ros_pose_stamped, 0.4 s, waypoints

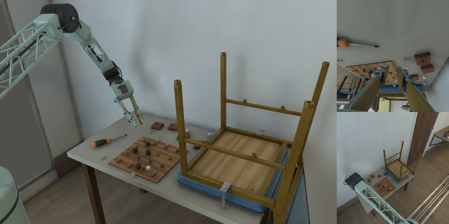R 603 -610 83, -62 -30 -72, 38 -92 6, 30. Base. Camera -765 -489 803, 88 -19 -44, -24 -97 -6
pose: {position: {x: 0.6031, y: -0.6100, z: 0.0830}, orientation: {x: 0.913, y: 0.169, z: -0.359, w: 0.099}}
gripper: {position: 0.0299}
base: {forward: 0.0000, left: 0.0000, turn_left: 0.000}

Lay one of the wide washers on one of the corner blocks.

pose: {position: {x: 0.5483, y: -0.7244, z: 0.0581}, orientation: {x: 0.848, y: 0.208, z: -0.474, w: 0.117}}
